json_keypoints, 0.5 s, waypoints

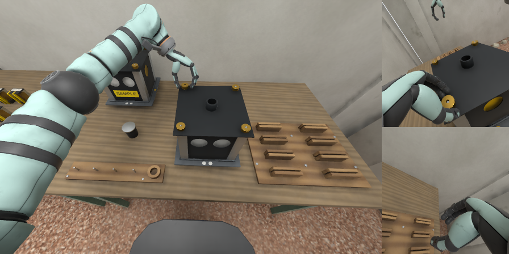R 442 -418 1122, 0 0 -100, 82 -57 0, 36, tips 12 15 104, 17 64 105, 4 64 105. L 585 37 1001, -38 -3 -93, -9 100 0, 32, tips 13 -17 105, 18 -61 105, 3 -61 105. Base. Head 2 42. Camera 177 1 1299, 60 3 -80, 3 -100 -1
{"right": {"points": [442.3, -418.1, 1241.9, 419.4, -402.0, 1121.9, 465.3, -433.9, 1121.9], "thumb": [12.5, 15.3, 104.3], "index": [17.4, 63.7, 105.4], "middle": [3.8, 63.8, 105.3]}, "left": {"points": [630.2, 40.6, 1112.2, 582.5, 62.9, 1001.3, 587.1, 11.0, 1001.1], "thumb": [12.8, -16.7, 104.6], "index": [17.8, -61.4, 105.5], "middle": [3.3, -61.3, 105.1]}, "base": [0.0, 0.0, 0.000], "head": [0.033, 0.730]}

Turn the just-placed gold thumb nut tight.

{"right": {"points": [442.3, -417.8, 1241.7, 419.7, -401.5, 1121.7, 465.0, -433.8, 1121.7], "thumb": [12.0, 14.6, 104.4], "index": [18.3, 63.4, 105.4], "middle": [2.8, 63.6, 105.3]}, "left": {"points": [606.1, 40.2, 1117.6, 584.6, 65.2, 999.3, 588.9, 12.9, 999.1], "thumb": [12.8, -16.2, 104.6], "index": [17.1, -61.3, 105.4], "middle": [3.3, -61.4, 105.1]}, "base": [0.2, -0.2, 0.001], "head": [0.035, 0.729]}
